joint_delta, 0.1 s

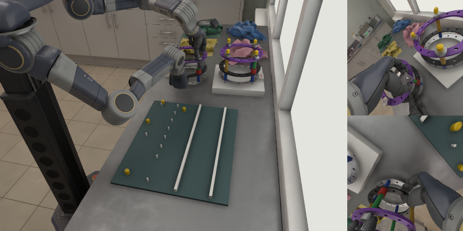R joints -4 53 -63 66 61 -63 153, 495 211 52, 12 94 -31, -4 -31 -95, 0, tips 15 39 123, 23 54 125, 6 53 126, -10 43 56, -22 42 51. L joints 31 85 -88 82 52 -109 116, 555 235 148, 0 0 -100, -33 -94 0, 35, tips 15 -22 124, 23 -72 126, 6 -72 125, -10 -40 66, -21 -39 59. Torso joints 659. Base. Camera 548 -823 641, -9 78 -62, 100 8 -4

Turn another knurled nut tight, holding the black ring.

R499502500500501497502500t501525489i499491497m498476482r500499500l500500500 L445541446403611474651501t500501500i500500500r500500500l500500500 B500500500
